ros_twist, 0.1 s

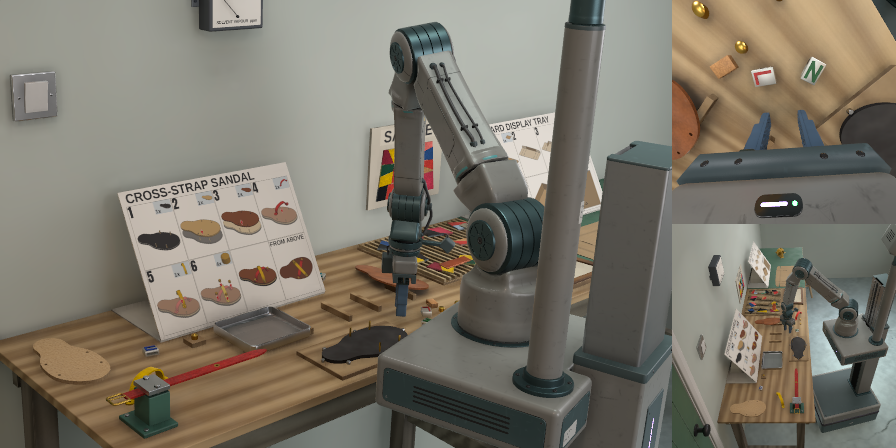R 389 -251 25, 1 0 -100, -54 84 -1, 37. Base. Camera -523 1420 837, 51 -80 -32, -83 -55 4

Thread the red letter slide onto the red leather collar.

twist: {linear: {x: -0.068, y: -0.087, z: 0.083}, angular: {x: -0.01, y: 0.00, z: 0.16}}
gripper: {position: 0.047}
cmd_vel: {linear: {x: 0.000, y: 0.000}, angular: {z: 0.00}}
